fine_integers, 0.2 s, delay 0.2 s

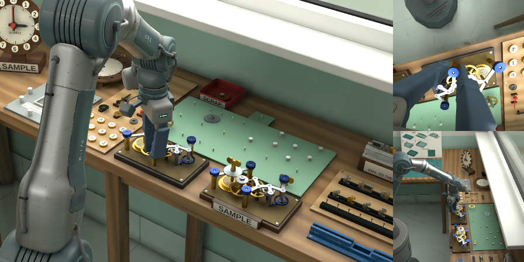R 527 8 46, 0 0 -100, 73 69 0, 20. Base. Camera -617 -439 934, 79 24 -56, 32 -95 5
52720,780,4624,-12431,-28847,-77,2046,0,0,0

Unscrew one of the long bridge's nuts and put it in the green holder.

52331,820,4695,-7037,-30584,-74,0,6,1,1
